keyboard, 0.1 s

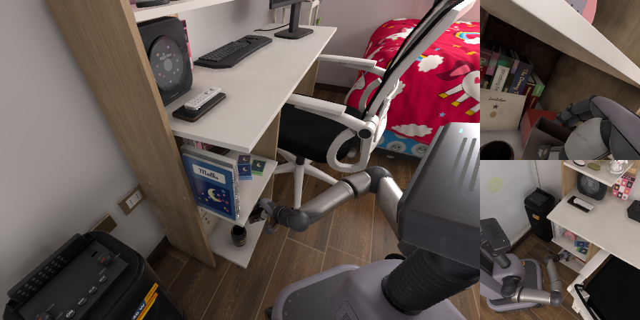R 32 713 481, -51 85 13, -29 -32 90, 25, tips 13 19 105, 18 56 105, 3 56 105, -11 56 102. Camera 903, -2 67 74, 100 3 0

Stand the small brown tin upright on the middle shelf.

> d6 r15 s17 k1 q2 l1 x15
